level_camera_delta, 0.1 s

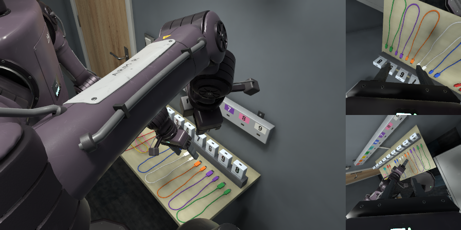R 58 381 444, -3 88 47, 23 46 -86, 47. L 48 654 580, 49 87 5, -73 38 57, 70. Base. Camera 796, 0 63 77, 100 0 0

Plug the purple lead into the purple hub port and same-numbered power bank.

R481541488529501501489 L540538498508504509460 B500500500
